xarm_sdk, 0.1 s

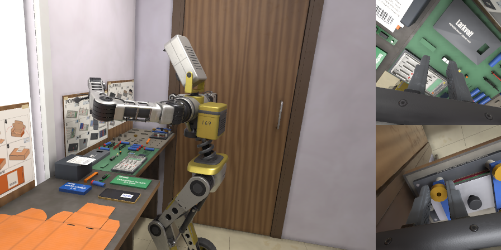R 387 -462 85, 0 0 -100, -10 100 0, 24. L 440 280 202, 0 0 -100, 65 -76 0, 27. Base. Camera -417 1194 515, 36 -90 -23, -92 -39 7
right.set_servo_cartesian([387.3, -461.6, 84.7, -179.9, 0.1, -174.5])
right.set_gripper_position(187)
left.set_servo_cartesian([440.1, 280.2, 201.9, -179.9, 0.0, 40.2])
left.set_gripper_position(208)
base.move(0.0, 0.0, 0.0)

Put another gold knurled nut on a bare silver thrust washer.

right.set_servo_cartesian([391.5, -460.8, 82.2, -179.9, 0.1, -174.5])
right.set_gripper_position(111)
left.set_servo_cartesian([440.2, 280.2, 201.9, -179.9, 0.0, 40.2])
